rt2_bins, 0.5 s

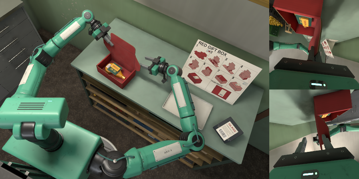R 679 -142 165, 20 92 -34, -98 21 1, 56. L 708 86 178, -20 -84 -50, 97 -22 -1, 2. Base. Camera 32 -319 1060, 44 15 -88, 41 -91 5

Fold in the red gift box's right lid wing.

0 126 172 127 128 128 132 148 128 128 128 128 128 128 255 128 128 128
